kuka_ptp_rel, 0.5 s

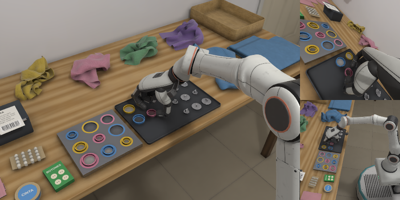R joints 29 18 98 25 47 -76, 650 -213 794, 0 1 -100, 98 18 0, 25, tips 24 34 155, 24 98 156, 9 62 105, -14 57 93, -31 56 85. Torso joints 284. Camera 138 383 1529, 50 -57 -65, -74 -67 2

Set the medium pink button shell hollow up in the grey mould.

PTP_REL {A1 0.04, A2 0.71, A3 0.69, A4 1.43, A5 -1.29, A6 -1.04}
